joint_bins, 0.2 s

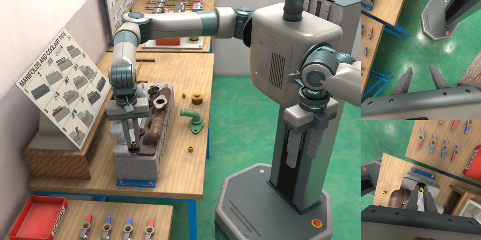R joints 97 16 -95 82 -83 89 -1, 660 -35 157, 0 0 -100, 92 -40 0, 16. L joints 140 79 -110 134 -63 105 -34, 354 404 288, 0 0 -100, -100 2 0, 58. Torso joints 616. Base. Camera 955 902 970, -36 -71 -60, -88 48 -4

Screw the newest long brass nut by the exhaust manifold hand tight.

130 128 124 128 131 125 214 1 128 128 128 128 128 128 128 115 128 128 128 128
